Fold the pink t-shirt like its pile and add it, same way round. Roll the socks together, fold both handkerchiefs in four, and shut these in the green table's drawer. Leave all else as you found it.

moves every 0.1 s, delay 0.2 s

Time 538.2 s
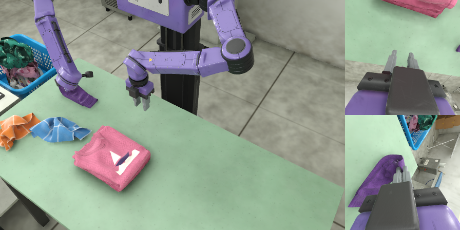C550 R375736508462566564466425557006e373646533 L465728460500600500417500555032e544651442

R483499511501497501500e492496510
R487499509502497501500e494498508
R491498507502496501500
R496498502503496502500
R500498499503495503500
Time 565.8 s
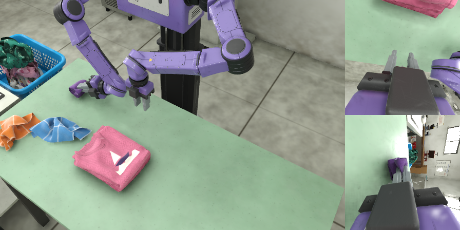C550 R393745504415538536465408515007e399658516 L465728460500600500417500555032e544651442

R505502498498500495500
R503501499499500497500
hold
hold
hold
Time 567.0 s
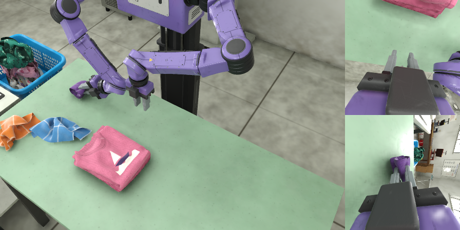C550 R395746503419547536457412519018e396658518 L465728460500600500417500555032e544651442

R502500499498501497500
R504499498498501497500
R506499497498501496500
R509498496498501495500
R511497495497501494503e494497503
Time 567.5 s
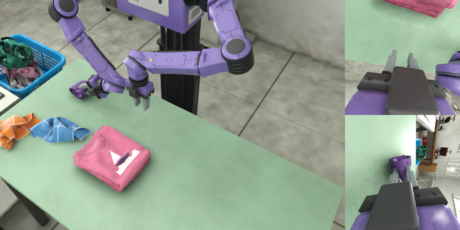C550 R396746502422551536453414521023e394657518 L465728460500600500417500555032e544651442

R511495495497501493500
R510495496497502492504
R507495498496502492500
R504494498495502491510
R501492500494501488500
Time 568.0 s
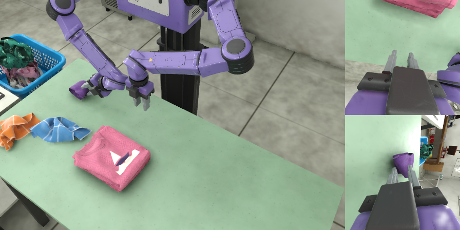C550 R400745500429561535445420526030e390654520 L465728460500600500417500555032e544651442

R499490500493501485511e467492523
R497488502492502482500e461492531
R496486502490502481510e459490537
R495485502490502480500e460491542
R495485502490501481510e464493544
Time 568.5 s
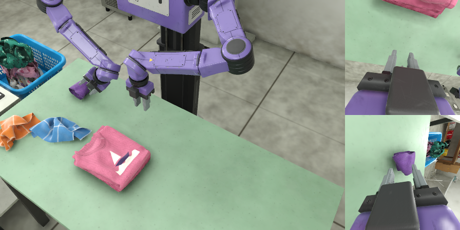C550 R400741500444578529431437535061e376650531 L465728460500600500417500555032e544651442

R495486503491501483500e469496544
R495488502492501486500
R497493502495501491500
hold
R500500500500500499500
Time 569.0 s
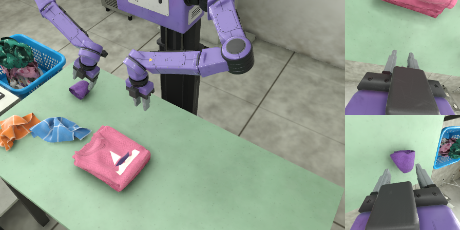C550 R398734501468593517418464544071e363648548 L465728460500600500417500555032e544651442

hold
hold
R497502503498500496507
R494504506496499492513
R490506508494499488500
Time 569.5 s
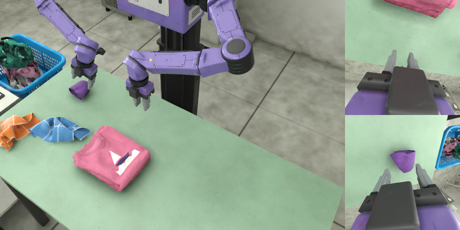C550 R398734501470594516417466544075e363648550 L465728459500600500417500555032e544651442

R488507509493499486507
R489509509493499486500
R490511508493499487504e492510541
R494512506494500490500
R496513503496500493500
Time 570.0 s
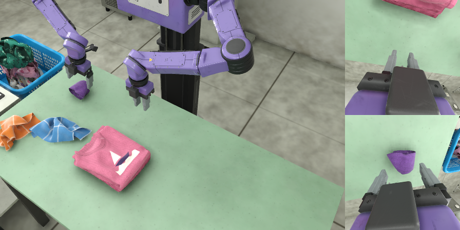C550 R394737505488599507412486545094e357651567 L465728460500600500417500555032e544651442

R499515501498500496500
R500517500498500497500
R500518500499500497500
R500519500499500498500
R500518501499500498500
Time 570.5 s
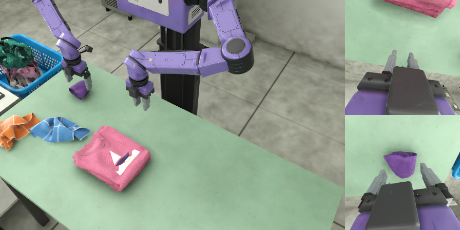C550 R393744506498600501411497546094e357654572 L465728460500600500417500555032e544651442

R500518500
R500515500
R500513500
R500510500e501506500
R500508500e501507501
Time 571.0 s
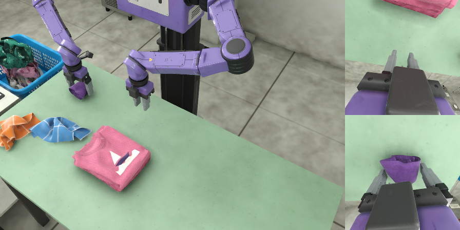C550 R392752506500600500411500546094e358657571 L465728460500600500417500555032e544651442

R500505500
hold
hold
R501500500500500500488
hold
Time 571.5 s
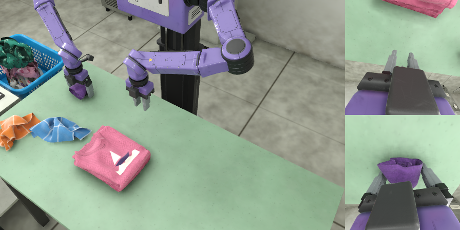C550 R392755506500600500411500546094e358659571 L465728460500600500417500555032e544651442

hold
hold
R500500500500500500490
hold
R500500500500500500497
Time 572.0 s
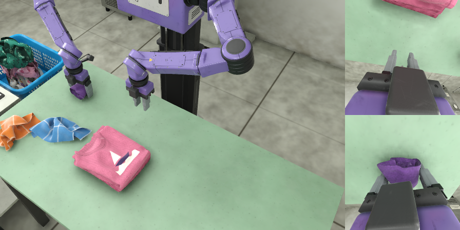C550 R393755506500600500411500546072e358659571 L465728460500600500417500555032e544651442

hold
R500499500500500500490
hold
R500500500500500500490
R500500501500500500490
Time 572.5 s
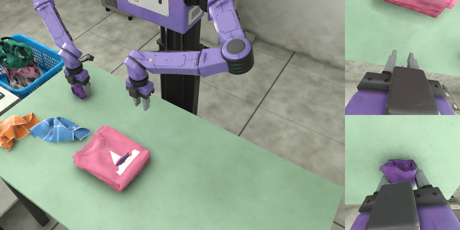C550 R393754506500600500411500546059e358659571 L465728460500600500417500555032e544651442

R500500501500500500497
hold
hold
R500500500500500500490
hold
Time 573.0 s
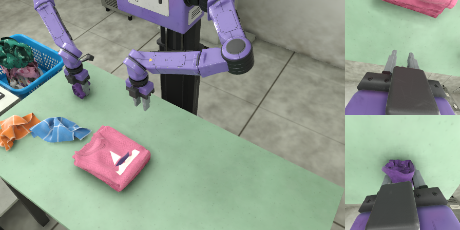C550 R393754506500600500411500546047e358659571 L465728460500600500417500555032e544651442

R500500500500500500497
hold
hold
hold
R500495499 L501498494
R501489499 L503496487
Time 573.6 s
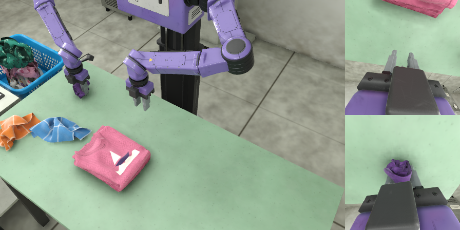C550 R393754506500600500411500546034e358659571 L465728460500600500417500555032e544651442

R502483499500500500503 L505493479
R503480498 L506492476
R504480498500500500497 L506491472
R504481497 L507491468
R505487497 L507490465
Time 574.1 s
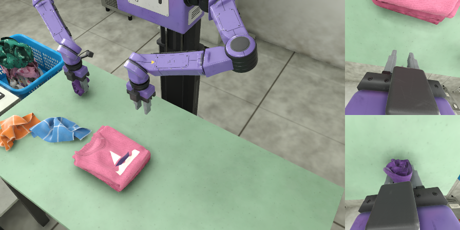C550 R393747505500600500411500546034e357655571 L467725451500600500417500555032e548649442

R507493496 L508490464e511498503
R514498494e502504491 L508489464
R520500492 L508489464
R528501490500500500503 L508489464
R534500488 L507489466
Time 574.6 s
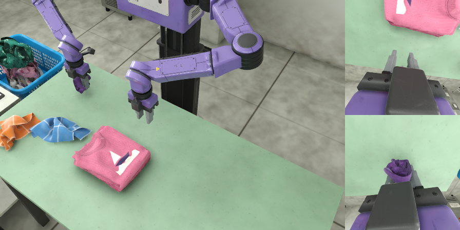C550 R398744503500600500411500546034e358655568 L470720435500600501417500555032e552648443

R541500486e511507467 L507491468
R546501485500499500497e514509464 L507492471
R551501484e518511461 L506493476
R554501483e522510458 L505494481
R557501482e527510456 L503496488
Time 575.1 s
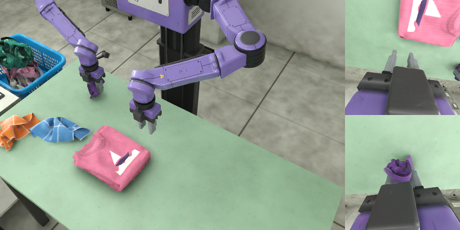C550 R416745497499600500411499545035e363658553 L473716421500600501417500555032e553646443

R558502482500499499500e531509456
R559502481e535510458
R559501481499499500500e538510460
R558501482499499500500e541510463
R557501483e542509467
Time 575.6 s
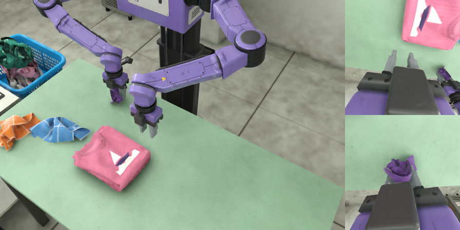C550 R442745488500600501410499544035e378663533 L474715418500600500417500555032e553646443

R553501484e542508472
R550501484e542507476
R545502486499499499500e539507481
R538502488e533506486
R524501492e521504492
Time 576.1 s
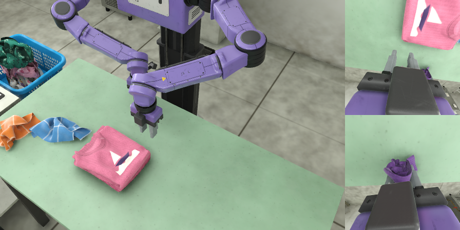C550 R466746481500600501410499543035e397666520 L474715418500600500417500555032e553646443

R511500496
hold
hold
hold
R502497499
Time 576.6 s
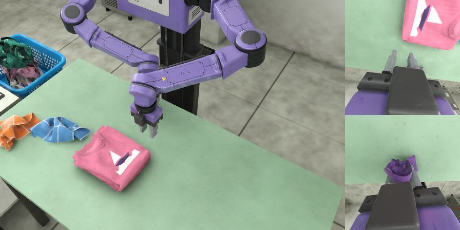C550 R472746478500600500410500543035e402667518 L474715418500600500417500555032e553646443

R505494498 L500500500
R508492496
R508492496
R508492496
R506493497
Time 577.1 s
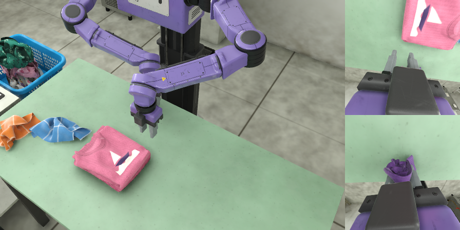C550 R475744477500600500410500543035e404666517 L474715418500600500417500555032e552646443

R504495498
R502499499
R498502501
R495506503
R493508504e495506504
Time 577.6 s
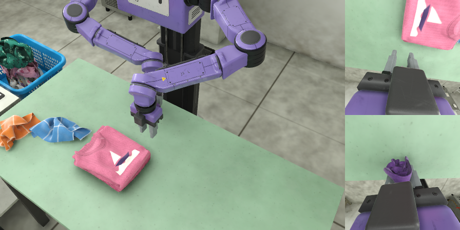C550 R476743476500600500410500543035e405665516 L474715418500600500417500555032e552646443

R492509504e494507505
R491509504e493507505
R490509505
R490509506
R490508506
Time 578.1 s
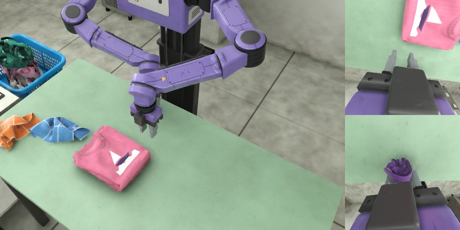C550 R473747478500600500410500543035e402668518 L474715418500600500417500555032e553646443

R489508505
R489508505
R489508505
R490508505
R491507505e494505506
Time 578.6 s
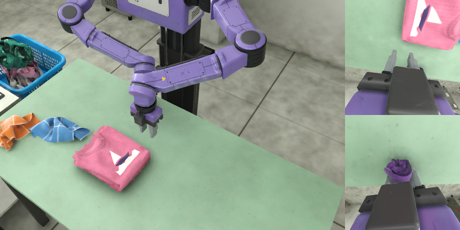C550 R468750481500600500410500543035e398668520 L474715418500600500417500555032e553646443

R491507504e494505506
R492506504e495505505
R494506503
R496503502
hold
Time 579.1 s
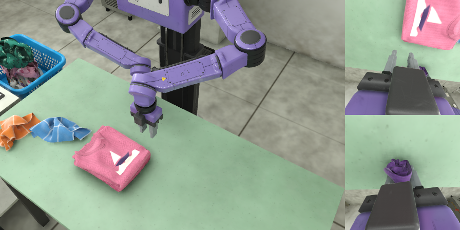C550 R464753482500600500410500543035e396670522 L474715418500600500417500555032e552646443

hold
hold
R502500500501500502510
R504500499502500503518
R506499498502500505500
R506499497503500505508
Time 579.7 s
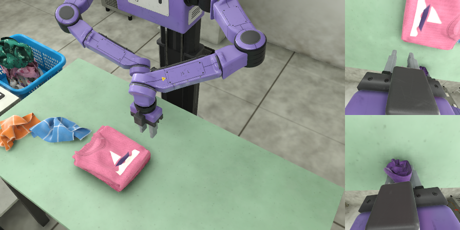C550 R464754483499600501410498543053e397670522 L474715418500600500417500555032e552646443

R507498497503500506500
R507498497503501506508
R507497497502501506500
R506497496502501505508
R505497497502500504500
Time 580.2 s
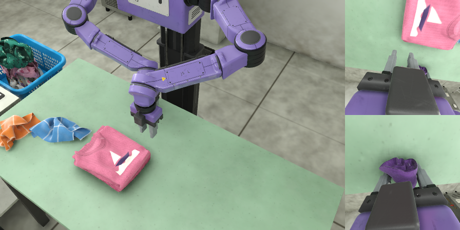C550 R467753481490599505411489543069e405668517 L474715418500600500417500555032e552646443

R504496498502500504506
R503496499
R502495499500501502500
R501491500500501500500e498498500
R500485500499501499500e493495500
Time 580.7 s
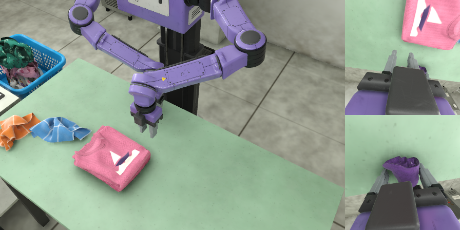C550 R469751480485599507412483543083e410667515 L474715418500600500417500555032e552646443

R498479500499501497500e488491500
R498475500499502497503e486488500
R497473500499502497500e484486501
R498472500498502497500e485486501
R498474500498501497500
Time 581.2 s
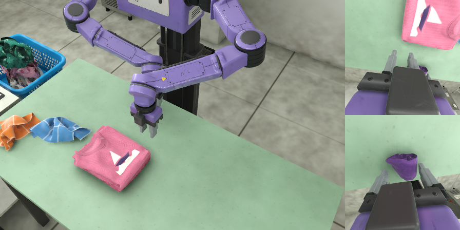C550 R469742480488599506412487546086e405663515 L474715418500600500417500555032e553646443

R499478500498501497500
R499487500
hold
hold
hold
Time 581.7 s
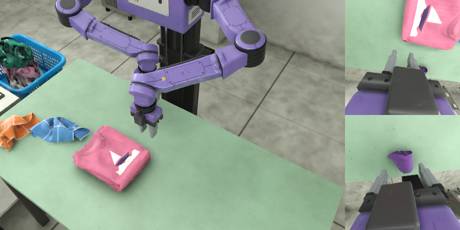C550 R468734480492600504412491547086e400658516 L474715418500600500417500555032e552646443

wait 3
B501500500
B508500500
B519500500
B526500500
R497501497501500499500 L497502496500500500500 B521500500
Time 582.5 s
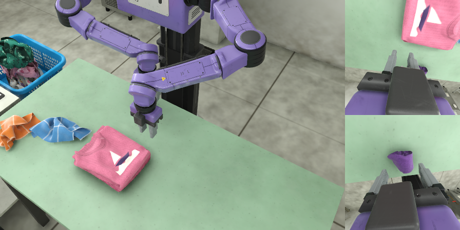C550 R467734479492600503412491547086e399658513 L473715417500600500417500555032e551646440

R498501498
hold
hold
L503497505
hold
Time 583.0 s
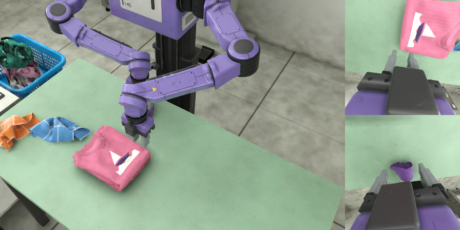C550 R463734472493600505412491547086e395658508 L468715410500600500417500555032e548646436

hold
hold
hold
hold
R486494502499499499493
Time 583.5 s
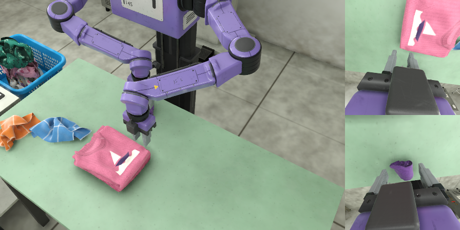C550 R463734472493600505412491547086e395658508 L469716410500600500417500555032e548646436

R469489500499498498486
R451484499498497496500e454490523
R443481498498497496494e450492530
R438481497498497496500e451494535
R438483493498496497494e458494535
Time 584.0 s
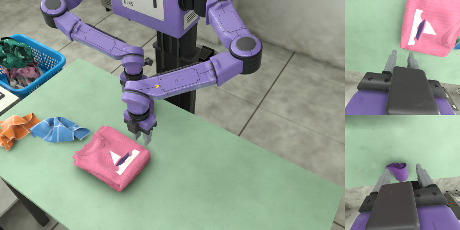C550 R452730472495600502411495545066e382655515 L469716410500600500417500555032e548646436

R442488487499495498500e468496530
R448493481500495499496e479498522
R452499475500495499500e489502513
R454504469500495500496e496504506
R455509464500495500500e502507500
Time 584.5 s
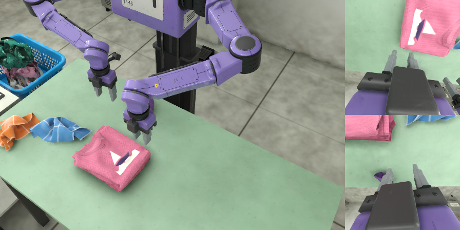C550 R426724468500600500408500539056e368654528 L469715411500600500417500555032e548646436

R456511461500494500496e507510495
R458513460500494500500e511510491
R461514461499494501497e515510486
R467515464499495501500e518509484
R474513470499496501500e518508485
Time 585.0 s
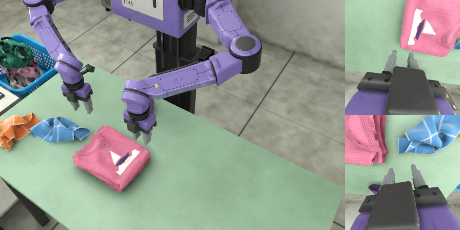C550 R405728451501600500405501530045e371658525 L469715411500600500417500555032e548646436

R485508481
hold
hold
hold
R499505499
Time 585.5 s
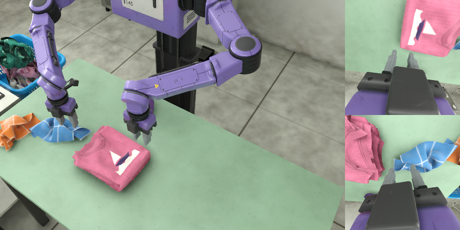C550 R397732441500600500403500526045e376660521 L469715411500600500417500555032e548646436

R499511497
R498518497
R498520497
R498522497
R498522497
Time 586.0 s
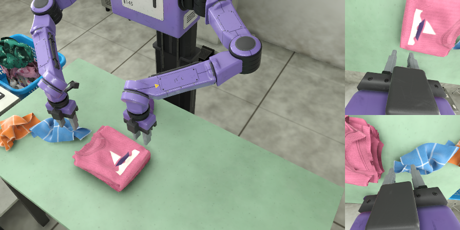C550 R396737441500600500404500526045e378662520 L469715411500600500417500555032e548646436

R497521497e510512497
R498520498e510513497
R499517498
R500515499
R500513500
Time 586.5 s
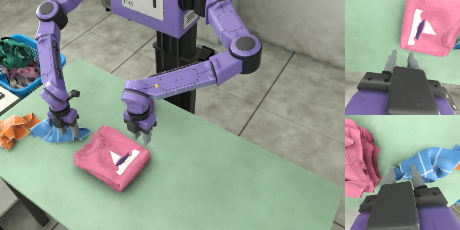C550 R395746439500600500404500526045e383667518 L469715411500600500417500555032e548646436

R499512501
R500511500
R500510500
R501509500
R500506500
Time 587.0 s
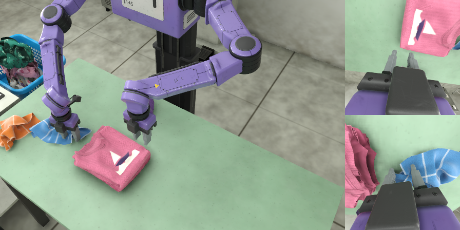C550 R395752439500600500404500526045e385669518 L469715411500600500417500555032e548646436

R500504500
hold
hold
hold
R500499500500505500500
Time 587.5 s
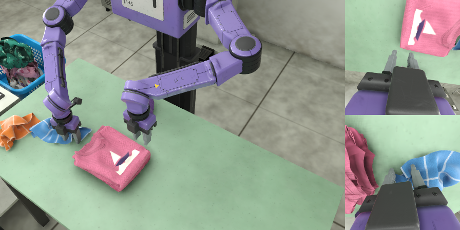C550 R395754439500600500404500526045e386670517 L469715411500600500417500555032e548646436

R500499499500510500500
R499499499500515500500
R499499498500516500500
R500499498500515500500
R500499498500512500492e503503500
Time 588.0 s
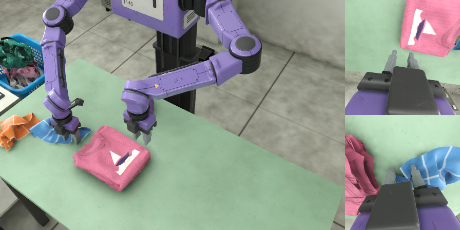C550 R395754439500600500409500541045e387669517 L469715411500600500417500555032e548646436

R499499500500507500493
R498500501500503500494
R497500502
R496500502500500500492
R495500503
